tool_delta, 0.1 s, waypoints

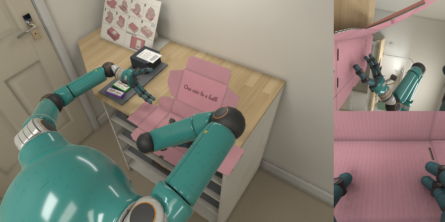R -21 882 664, 50 64 58, 80 -7 -60, 102, tips 0 -63 145, 12 58 147, -12 54 148. L -143 784 869, 86 6 -50, 11 -99 6, 126, tips 0 84 140, 12 -83 141, -12 -86 140. Base. Camera 913, -7 74 67, 100 10 0

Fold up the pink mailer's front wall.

R513501512502453503498t500502500i500501500m500503499 L430484485492503503500t500499500i500500500m500502501 B500500500
